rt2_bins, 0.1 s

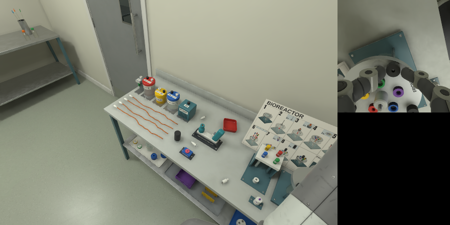R 385 -383 180, 0 0 -100, -67 74 0, 25, tips 0 -26 176, 30 125 157, 0 22 178, -30 125 157. Base. Camera 18 179 879, 67 20 -72, 28 -96 0

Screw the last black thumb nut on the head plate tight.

0 128 128 129 128 128 172 199 128 127 128 128 128 128 128 129 128 128 128 128 128 128 128
